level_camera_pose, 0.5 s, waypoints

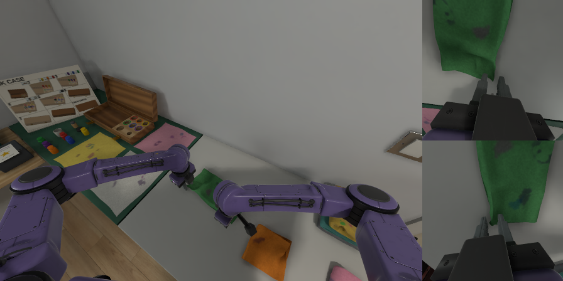R 63 626 204, 5 100 7, 62 -9 78, 24. L -105 626 342, 5 100 7, -62 8 -78, 24. Base. Head 6 46. Camera 1454, 0 72 70, 100 0 0
R516657301505600507562491578024 L474657335505600507438508422024 B500500500 E500500

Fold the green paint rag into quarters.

R515656299 L472656335
